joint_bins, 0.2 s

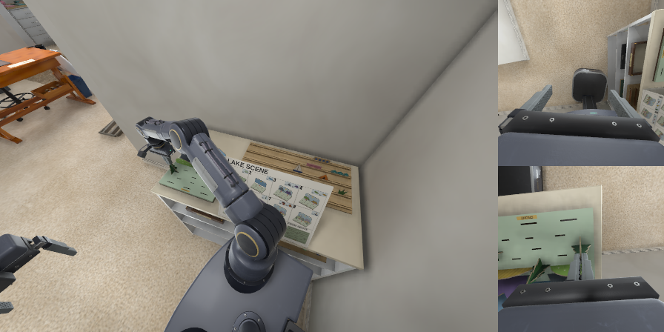R joints 8 64 -4 43 -18 70 74, 657 -310 926, 0 0 -100, 98 21 0, 2. L joints -30 16 -12 96 -16 76 23, 420 150 1153, 0 0 -100, 0 -100 0, 110. Torso joints 582. Base. Head -58 52. Camera 14 -64 1589, 33 -53 -79, -85 -53 0

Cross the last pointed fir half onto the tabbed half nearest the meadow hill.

128 129 128 128 128 128 128 31 128 128 128 128 128 128 128 255 128 128 128 128 128 128
